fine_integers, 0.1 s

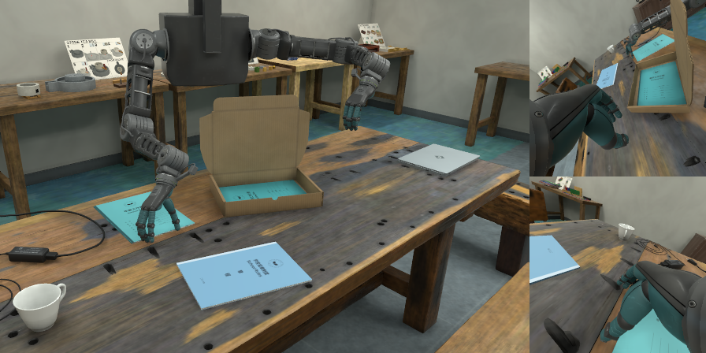R 682 -300 25, 28 11 -95, 54 -84 6, 90, tips 15 -6 124, 21 99 126, 4 100 126, -12 100 121. L 517 394 252, -1 0 -100, -53 85 0, 34, tips 15 -22 125, 21 -71 126, 4 -71 125, -13 -72 121. Base. Camera 1940 -470 711, -87 33 -38, 35 94 3
68195,-29956,2491,-29473,-8772,-4765,9008,1472,-573,12427,2121,9911,12575,374,9959,12564,-1228,9988,12145,51707,39437,25205,8570,-30117,20,3387,1529,-2237,12476,2084,-7127,12565,362,-7120,12539,-1264,-7167,12128,0,0,0

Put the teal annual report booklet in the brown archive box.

68196,-29957,2291,-29479,-8799,-4778,9001,1474,-621,12460,2116,9829,12546,374,9973,12564,-1228,10002,12144,51728,39453,25184,8570,-30117,19,3348,1544,-2295,12466,2081,-7134,12563,358,-7136,12543,-1262,-7118,12125,-3,0,0
